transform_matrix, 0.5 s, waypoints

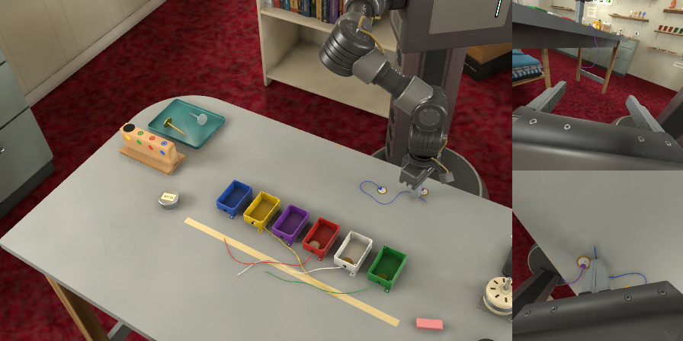R 540 -222 862, 0 1 -100, 66 -75 -1, 0. L 473 138 745, -14 -98 -13, -99 14 -3, 110. Camera 1514 -609 2062, -68 -2 -73, 7 99 -8
right matrix: 0.749 0.662 -0.001 0.540 0.662 -0.749 0.009 -0.222 0.005 -0.007 -1.000 0.862; gripper: 0.000
left matrix: -0.047 -0.990 -0.136 0.473 -0.120 0.141 -0.983 0.138 0.992 -0.030 -0.125 0.745; gripper: 0.110

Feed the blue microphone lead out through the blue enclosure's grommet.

right matrix: 0.828 0.559 0.039 0.539 0.560 -0.828 -0.021 -0.257 0.021 0.040 -0.999 0.905
left matrix: -0.047 -0.990 -0.136 0.474 -0.120 0.140 -0.983 0.138 0.992 -0.030 -0.126 0.744
